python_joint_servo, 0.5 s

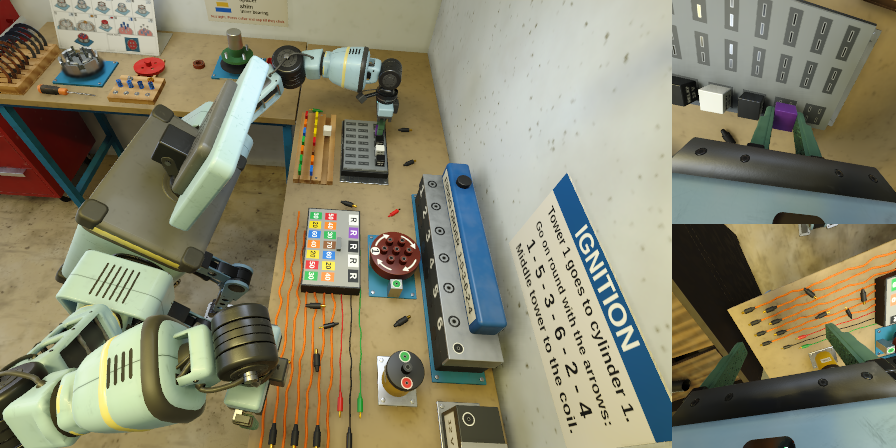R joints 20 132 40 91 132 -105 27, 440 -373 269, 0 0 -100, 0 100 0, 110. L joints -16 125 45 62 114 -89 7, 571 545 72, 0 0 -100, -14 99 0, 27. Torso joints 271. Base. Camera 543 -495 912, -5 58 -81, 98 17 6
right.servo_j([0.356, 2.306, 0.695, 1.586, 2.310, -1.825, 0.473])
right.gripper.move(0.110)
left.servo_j([-0.283, 2.185, 0.786, 1.089, 1.987, -1.560, 0.122])
left.gripper.move(0.027)
torso.move(0.271)
base.move(0.000, 0.000, 0.000)

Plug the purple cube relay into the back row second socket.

right.servo_j([0.349, 2.313, 0.697, 1.579, 2.311, -1.822, 0.471])
left.servo_j([-0.316, 2.173, 0.779, 1.111, 1.982, -1.515, 0.129])
left.gripper.move(0.000)
